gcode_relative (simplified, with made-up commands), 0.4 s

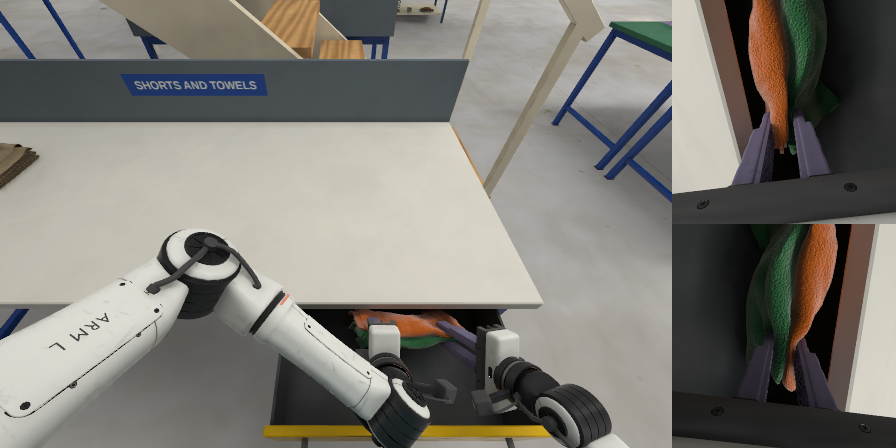R 361 -241 734, 65 28 -70, 73 0 68, 23. L 362 -81 756, 67 -2 -74, -74 0 -67, 21. Base. Head 0 49. Camera 148 0 1355, 65 0 -76, 0 -100 0

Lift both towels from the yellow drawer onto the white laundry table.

T1 G91 G1 X-5.4 Y-0.4 Z0.8 A1.2 B-0.1 C1.5 S0.0
T2 G91 G1 X-5.3 Y-1.9 Z10.4 A1.6 B0.6 C1.0 S0.1
